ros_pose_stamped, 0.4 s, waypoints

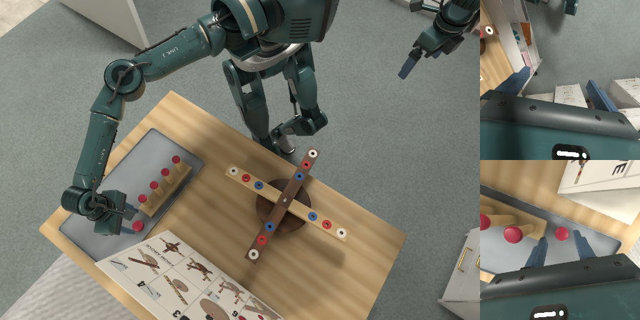R 253 -729 73, 15 20 -97, 82 -58 1, 51. L 398 123 312, 0 0 -100, 0 100 0, 110. Base. Camera 606 -571 965, -34 21 -91, 56 83 -2
right_pose: {position: {x: 0.2533, y: -0.7288, z: 0.0729}, orientation: {x: -0.881, y: -0.456, z: -0.114, w: 0.054}}
right_gripper: {position: 0.0506}
left_pose: {position: {x: 0.3981, y: 0.1232, z: 0.3119}, orientation: {x: -0.001, y: 1.000, z: 0.000, w: 0.000}}
left_gripper: {position: 0.1100}
base: {forward: 0.0000, left: 0.0000, turn_left: 0.000}

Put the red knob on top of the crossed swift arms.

right_pose: {position: {x: 0.2543, y: -0.7312, z: 0.0268}, orientation: {x: -0.869, y: -0.479, z: -0.113, w: 0.054}}
left_pose: {position: {x: 0.3979, y: 0.1235, z: 0.3119}, orientation: {x: -0.001, y: 1.000, z: 0.000, w: 0.000}}
base: {forward: -0.0001, left: 0.0002, turn_left: 0.000}
